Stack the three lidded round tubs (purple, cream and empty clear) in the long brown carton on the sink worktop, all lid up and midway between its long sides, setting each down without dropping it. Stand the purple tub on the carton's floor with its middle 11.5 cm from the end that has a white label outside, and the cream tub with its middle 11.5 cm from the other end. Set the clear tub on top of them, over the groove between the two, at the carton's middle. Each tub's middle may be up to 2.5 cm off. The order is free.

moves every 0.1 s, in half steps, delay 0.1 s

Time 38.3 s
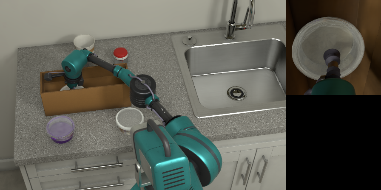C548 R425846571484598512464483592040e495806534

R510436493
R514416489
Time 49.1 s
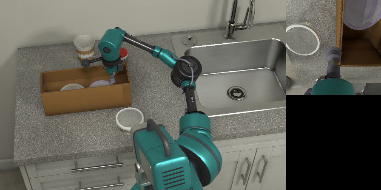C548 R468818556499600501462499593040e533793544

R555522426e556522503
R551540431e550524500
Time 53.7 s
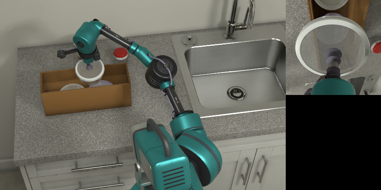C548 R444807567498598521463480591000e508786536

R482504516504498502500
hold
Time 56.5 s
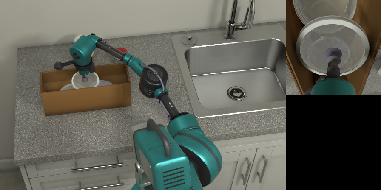C548 R439831572497599512463487592000e504798538

R500510500484500497500
R500512500487500499500
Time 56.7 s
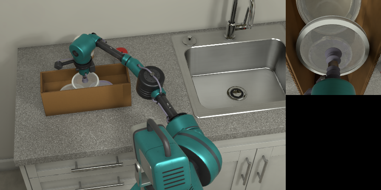C548 R439831572498600505463494593000e501799537

R500512500492500499500
R500510500
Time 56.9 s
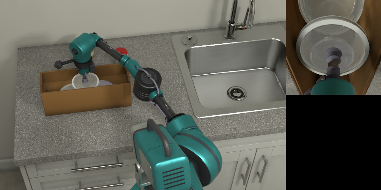C548 R439832572498600500462499593000e499799536

R500508500
hold
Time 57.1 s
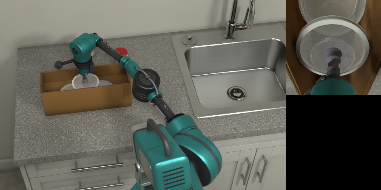C548 R439833572499600499462501593000e498800535

hold
R500506500500500500530
hold
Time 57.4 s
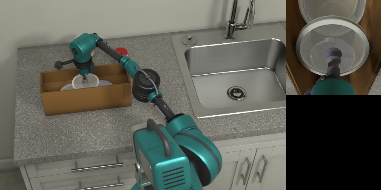C548 R439833572499600499462501593000e498800535

hold
hold
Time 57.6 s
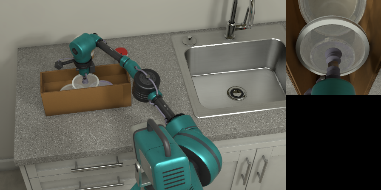C548 R439833572499600499462501593040e498800535

hold
hold
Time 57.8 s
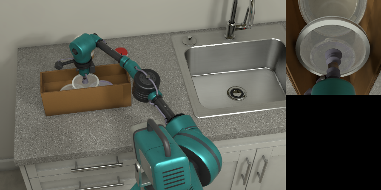C548 R439833572499600499462501593040e498800535

R499494502
R499476502502500501500
R502452496
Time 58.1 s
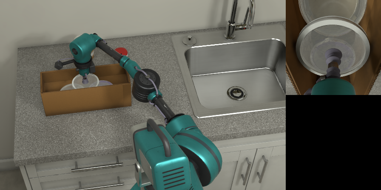C548 R439833572499600499462501593040e498800535

R504428486502500501500
R507422466
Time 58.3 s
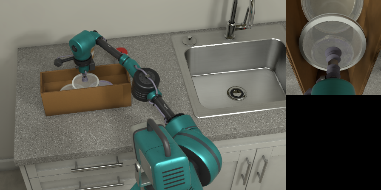C548 R439828572498600499462500593040e497797534

R510432439
R513446422498500499500
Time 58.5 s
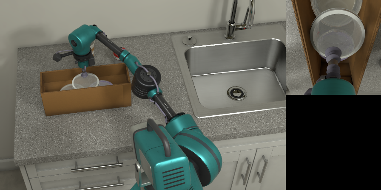C548 R440819568498600500462499593040e499793534

R511460415e541478512
R509474425
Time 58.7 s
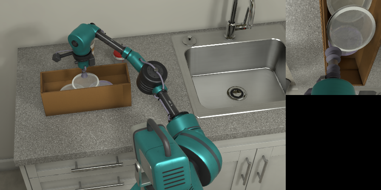C548 R441813560498600500462499593040e504790536

R508484447
R505492469
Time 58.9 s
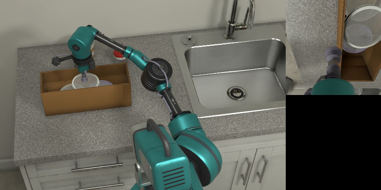C548 R442810551498600500462499593040e507788537

R501498487
hold
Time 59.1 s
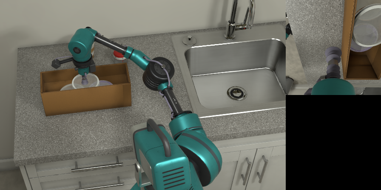C548 R443809548498600500462500593040e509788537

hold
hold
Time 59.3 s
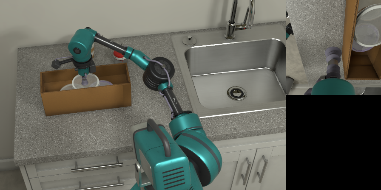C548 R443809547498600499462500593040e509788537

hold
hold
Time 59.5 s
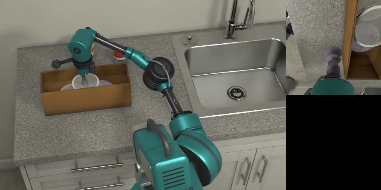C548 R443809547498600499462500593040e508788537

hold
hold
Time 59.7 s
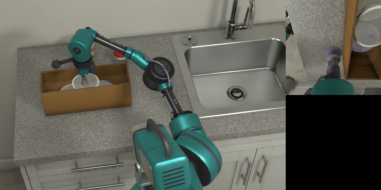C548 R443809547498600499462500593040e508788537

hold
hold
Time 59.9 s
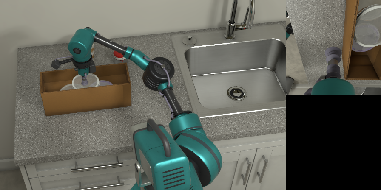C548 R443809547498600499462500593040e508788537

done
